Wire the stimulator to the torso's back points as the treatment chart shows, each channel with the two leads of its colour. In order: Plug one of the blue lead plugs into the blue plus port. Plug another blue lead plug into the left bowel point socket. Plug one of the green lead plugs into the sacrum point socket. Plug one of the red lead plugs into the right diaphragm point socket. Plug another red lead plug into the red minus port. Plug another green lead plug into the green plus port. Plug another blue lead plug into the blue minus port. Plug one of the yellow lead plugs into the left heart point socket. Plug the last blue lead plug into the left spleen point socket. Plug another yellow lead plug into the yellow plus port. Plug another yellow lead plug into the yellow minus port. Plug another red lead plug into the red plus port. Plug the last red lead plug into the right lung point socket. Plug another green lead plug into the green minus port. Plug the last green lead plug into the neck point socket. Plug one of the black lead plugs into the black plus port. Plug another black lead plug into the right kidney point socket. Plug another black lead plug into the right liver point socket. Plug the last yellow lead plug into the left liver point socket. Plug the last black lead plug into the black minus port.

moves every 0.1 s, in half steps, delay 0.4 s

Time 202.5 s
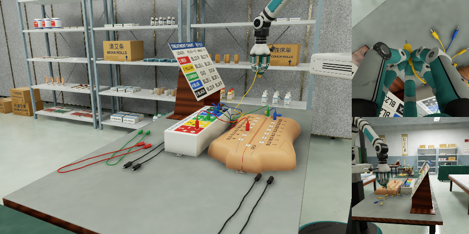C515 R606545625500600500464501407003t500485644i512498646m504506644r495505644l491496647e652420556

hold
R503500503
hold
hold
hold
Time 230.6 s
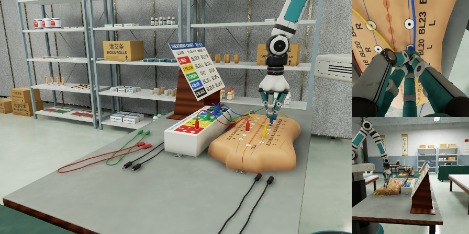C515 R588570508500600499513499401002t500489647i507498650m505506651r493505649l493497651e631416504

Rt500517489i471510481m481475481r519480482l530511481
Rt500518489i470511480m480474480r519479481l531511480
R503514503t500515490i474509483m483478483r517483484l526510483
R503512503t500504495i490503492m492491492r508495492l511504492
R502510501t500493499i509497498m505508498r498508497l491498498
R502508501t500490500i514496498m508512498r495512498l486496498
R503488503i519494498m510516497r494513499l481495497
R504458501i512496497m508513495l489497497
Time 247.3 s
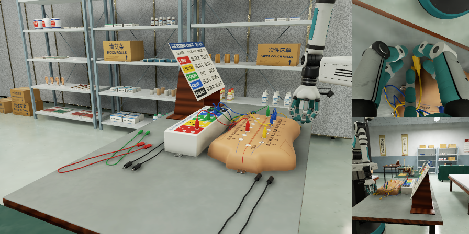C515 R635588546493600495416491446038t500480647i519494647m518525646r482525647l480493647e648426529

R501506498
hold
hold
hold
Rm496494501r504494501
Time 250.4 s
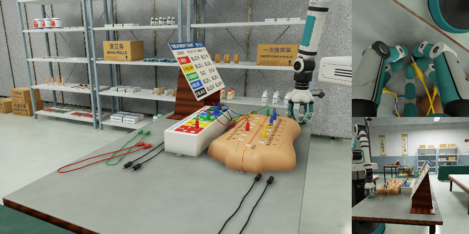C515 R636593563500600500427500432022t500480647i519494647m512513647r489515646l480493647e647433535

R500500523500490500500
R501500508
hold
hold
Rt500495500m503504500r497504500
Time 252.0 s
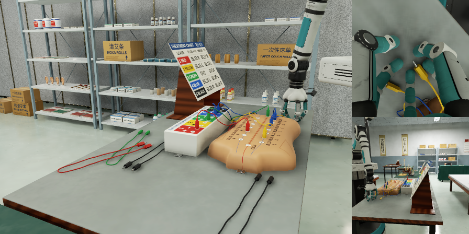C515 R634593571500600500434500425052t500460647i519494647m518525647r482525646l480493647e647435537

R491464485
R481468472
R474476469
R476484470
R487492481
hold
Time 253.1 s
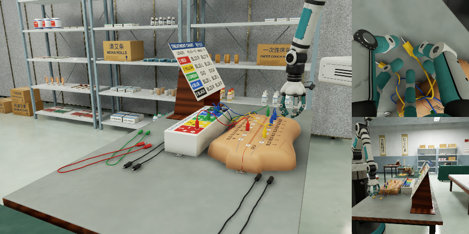C515 R629585564500600500434500425052t500459647i519494647m518525647r482525647l480493647e645428529

R495520491501496498500
R498520493
R501522496
R503516500
R503510500
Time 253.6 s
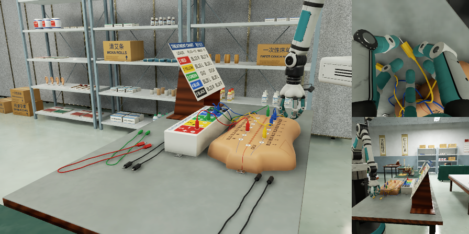C515 R627588563500600501436501423052t500459647i519494647m518525647r482525647l480493647e642430531

R501504498
hold
hold
hold
hold
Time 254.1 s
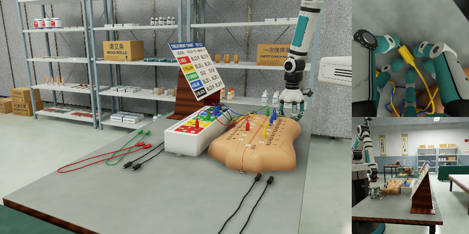C515 R627593562501600501436501423052t500459647i519494647m518525647r482525647l480493647e641434533

Rm496494501r504494501
hold
Rm496494501r504494501
R503500500m496494500r504494500
Rm496494500r505494500
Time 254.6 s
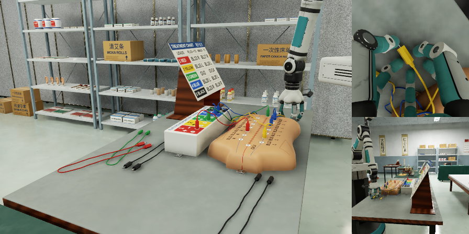C515 R627593562501600501436502423051t500459647i519494647m518524647r482525647l480493647e641434533

Rm496494500r505494500
Rm495494500r505494500
Rm495494499r505494499
Rm494492497r506492497
Rm494492495r505492495
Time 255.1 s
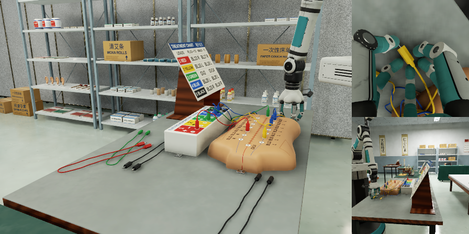C515 R627593562501600501436501423037t500460646i519494647m511515648r489516648l480493647e641434533

Rm497497497r502496497
Rm500502499r499502499
Rm502504501r499504501
R501488498t500501500m502504501r499504501
R501474498
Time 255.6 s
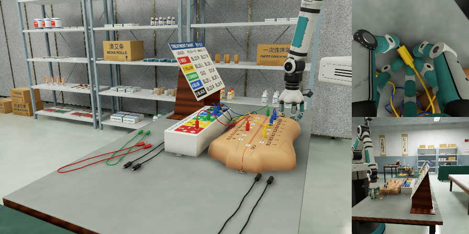C515 R627593562501600501436501423023t500459647i519494647m506506645r493506645l480493647e641434533

R504474498t500499500
R504486498t500499500
Rr500501500
hold
hold
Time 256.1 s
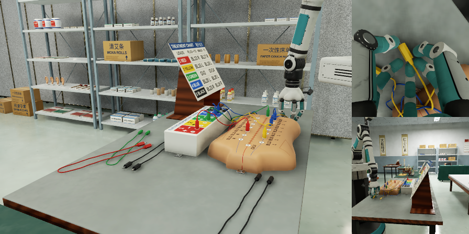C515 R627589562501600501436502423029t500460646i519494647m508511646r492511646l480493647e642431531

hold
Rt500501500i498501500m499500500r501499500l502501500
Rt500505500i495502500m497497500r503496500l505502500
R501496498i495502500
Rt500505500i494502500m497496500r503496500l505502500
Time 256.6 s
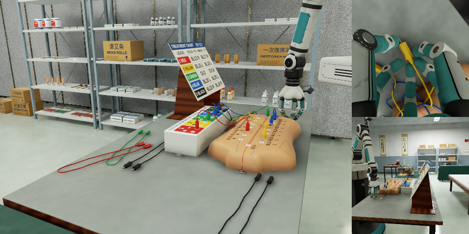C515 R627589562501600501436502423030t500459647i519494647m509511646r492511646l480493647e642430531

R503494500t500505500i494502499m496496499r504495499l506502499
R503492500t500505500i494502500m497498500r505494502l505502500
R503488500t500505500i494502499m498500499r505494501l506502499
R501484498t500505500i493502499r502499497l506502499
R501480498t500505500i491503501l506502500
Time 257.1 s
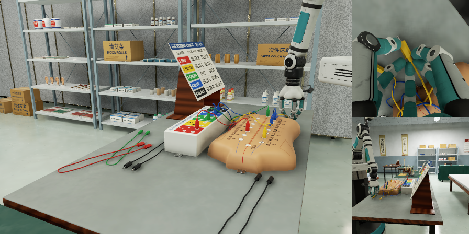C515 R627588562501600501436502423022t500465647i514496647m508508648r493508648l486495647e642430530

R501472498t500505500i494503501l507503502
R497458500499500502500t500505500i499501497m499499499l507503501
R492440501497500503500t500505500i499501495l504502498
R484424500t500505500l502502495
R476414498500498500500t500505500l501501496
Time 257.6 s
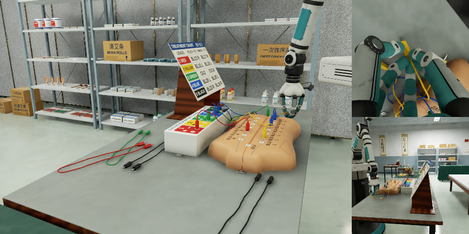C515 R627584562501600501436502423017t500473647i509496651m507510648r494509648l491496649e643427527

R461416491500490500500t500505500r501498499
R448424481500480500500t500505500
R436436474498470499500t500505500
R427448466497462500500t500505500
R422458463499458502500t500505500
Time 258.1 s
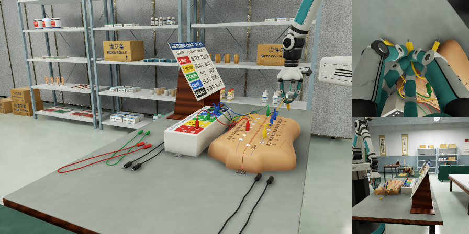C515 R620564562500600501438500421012t500481647i509496647m507509647r494509648l493497647e647415514

R423464458499458502500t500506499
R425470452499460502500t500506499
R429476445499460502500t500507499
R435486434500458500500t500507499
R441494426500458500500t500508499
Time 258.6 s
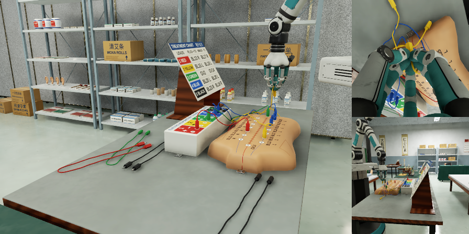C515 R600550552500600500469500405008t500486647i509497647m507509647r494509648l493498647e644411502

R453500418499460502500t500509498
R468502412499460502500t500510498
R488504407499460502500t500514496i492501496m494493495r505491495l509501495
R504506403499458502500t500522486i476506484m485479484r515477483l527507485
R519506404499458502500t500532475i464510470m478469470r523466468l541511471
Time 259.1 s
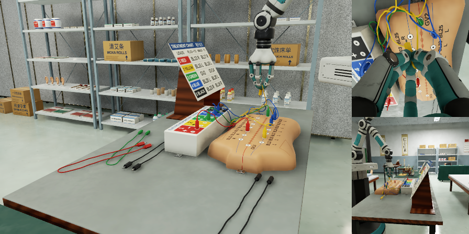C515 R582547534501600500508500400007t500490649i510499647m507510648r494511648l492499648e639410494

R524508406499460502500t500526480i471508477m481474477r519472475l536508478
R528514409499460502500t500521485i476506483m484479482r514476480l528506483
R527524413498460499500t500517489i481504488m487483487r510479485l521504488
R523542431498460499500t500513492i487503492m490487491r506484490l514502492
R516558451499462502500t500511494i491502495m493491494r503487493l510500495
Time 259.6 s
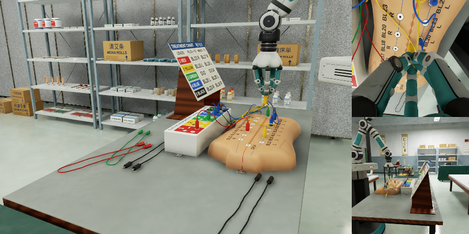C515 R583550508500600501546501411002t500494648i507500646m506508647r498510648l496502648e641406484

R509556476499472502500i491502496r504487493l510501495
R505544494497482500500
R503524500
R502506501500498500500i491502495
hold
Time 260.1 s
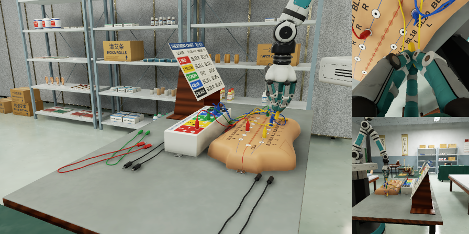C515 R588562492500600501574501432006t500491650i507498646m507509648r496511649l495500649e634409480

hold
R503498500
hold
hold
hold
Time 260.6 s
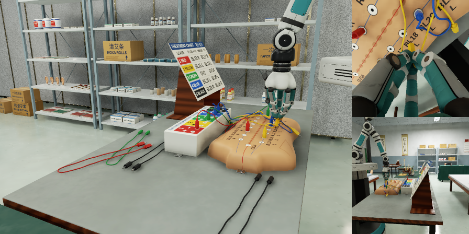C515 R588565492500600500576500435006t500490650i507498647m507509648r496511649l495500650e631411481

hold
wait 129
R500472510
R492448522
R474440535500498500500
R453446545500496500500
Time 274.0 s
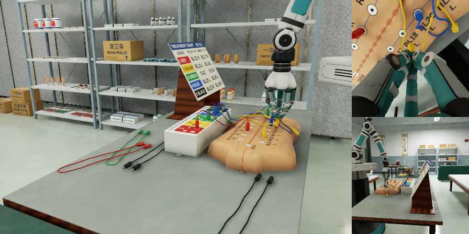C515 R588565492500600500576500435006t500490650i507498647m507509648r496511649l495500650e631411481

R434462549500494500500
R422480548500492500500
R415490541500492500500
R412494532500492500500
R411494515502492501500
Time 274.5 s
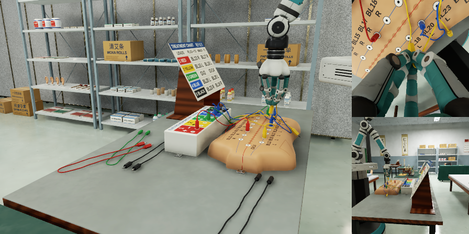C515 R580552500500600500577500437006t500490650i507498647m507509648r496511649l495500650e637408482

R409494495502492501500
R411496474502492501500
R418498459500492503500
R421500448499492502500
R424504448500492500500
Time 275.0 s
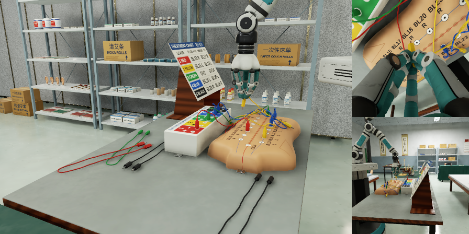C515 R555550509500600500582500443006t500490650i507498647m507509648r496511649l495500650e623416486

R431518452502492501500
R445532460500494503500
R469540478499496502500
R491538492499496502500
R501522498
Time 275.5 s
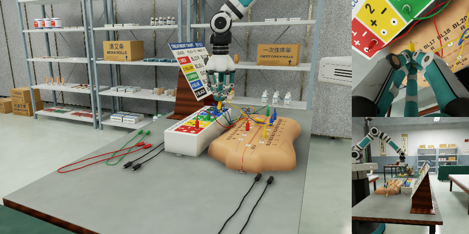C515 R532551497501600500586500449006t500490650i507498647m507509648r496511649l495500650e610426482

hold
hold
hold
hold
hold
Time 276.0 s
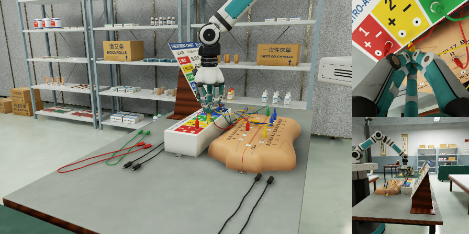C515 R526560493500600500588500452006t500490650i507498647m507509648r496511649l495500649e604432481

hold
hold
R501498498
hold
hold
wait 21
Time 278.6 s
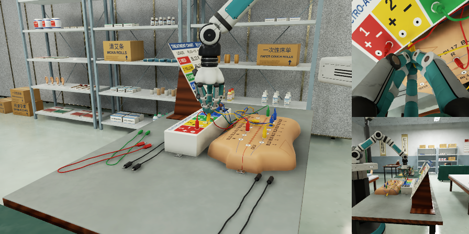C515 R526560492500600500588500452006t500490650i507498647m507509648r496511649l495500649e604432481

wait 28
R496498502
R488500506
R485504506
R483506505
R483508505
R486510504
R495506503
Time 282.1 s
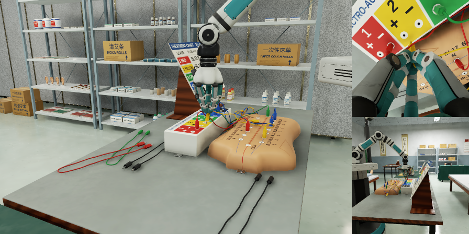C515 R524560493500600500588500452006t500490650i507498647m507509648r496511649l495500649e603434481

hold
R503506500
hold
hold
hold
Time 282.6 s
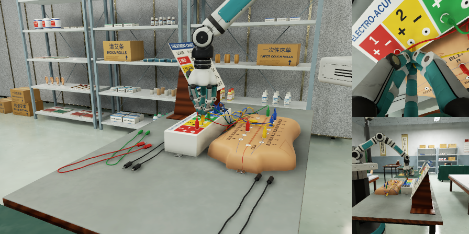C515 R520562494500600500588500452006t500490650i507498646m507509648r496511649l495500649e601437482

hold
hold
hold
hold
hold
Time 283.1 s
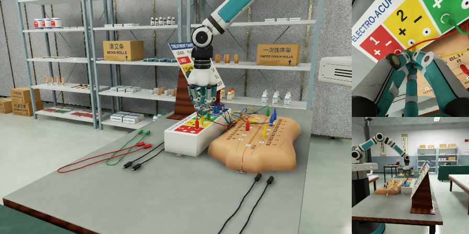C515 R520562494500600500588500452006t500490650i507498646m507509648r496511649l495500649e600437482

hold
hold
hold
hold
hold
